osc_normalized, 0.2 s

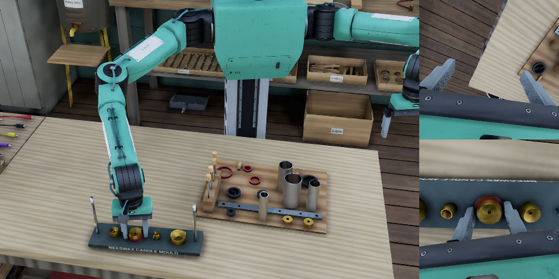R 731 -448 810, 1 1 -100, 0 -100 -1, 48. L 622 356 1048, 0 0 -100, 0 -100 0, 110. Camera 1808 -307 1923, -81 6 -59, 8 100 -1

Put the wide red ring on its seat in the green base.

[0.000, 0.000, 0.000, 0.000, 0.000, 0.000, -0.11, 0.000, 0.000, 0.000, 0.000, 0.000, 0.000, -1.00]
